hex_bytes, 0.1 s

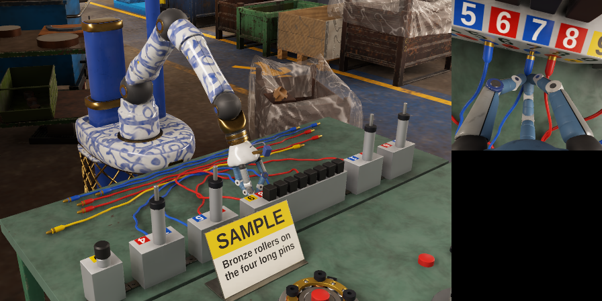R 72 709 1308, 29 93 -25, -92 19 -36, 0, tips 0 -9 146, 6 4 148, -2 5 143. Base. Camera 764, 0 40 91, 100 1 0

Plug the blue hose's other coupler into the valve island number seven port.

8247F780A8008008008F9800800800800800800800800800800800800
